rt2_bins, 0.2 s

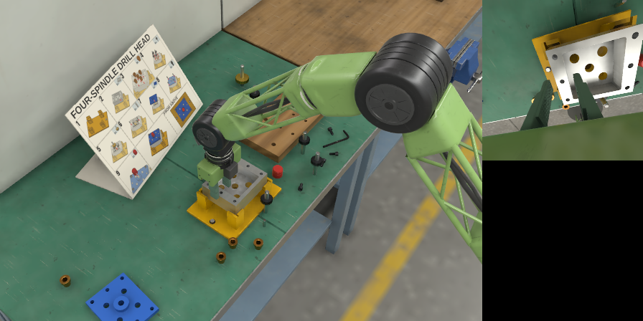R 905 -17 102, 1 -1 -100, -12 -99 1, 38. Base. Camera 426 695 1202, 33 -57 -75, -86 -51 0

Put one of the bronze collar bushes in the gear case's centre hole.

0 128 128 129 128 128 128 162 128 128 128
